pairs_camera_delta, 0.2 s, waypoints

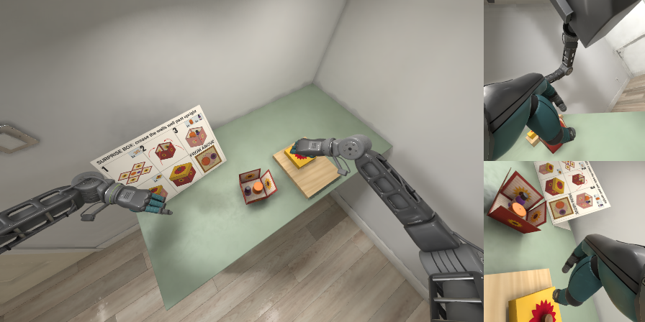R 243 -32 693, -1 10 99, -98 -21 1, 20, tips 15 22 124, 15 70 125, 6 43 74, -10 41 66. L -257 169 535, 60 49 63, -77 17 61, 20, tips 15 -23 124, 15 -72 126, 6 -43 74, -10 -41 66. Base. Head 0 62. Camera 734, 0 -47 -88

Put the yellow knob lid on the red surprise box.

R: position x=+44 y=-26 z=+57 rotation rx=+6.4 ry=-2.7 rz=-13.7 grip=+1 thumb thumb_x=+0 thumb_y=+0 thumb_z=+0 index index_x=+0 index_y=+2 index_z=+0 middle middle_x=+0 middle_y=+0 middle_z=+1 ring ring_x=+0 ring_y=+0 ring_z=+0 | L: position x=+0 y=+0 z=+0 rotation rx=-0.3 ry=-0.1 rz=+0.0 grip=+1 thumb thumb_x=+0 thumb_y=+0 thumb_z=+1 index index_x=+0 index_y=+0 index_z=+0 ring ring_x=+0 ring_y=+0 ring_z=+0 | base forward=+0 left=+0 turn_left=+0.0 | head pan=+0.2 tilt=-0.1
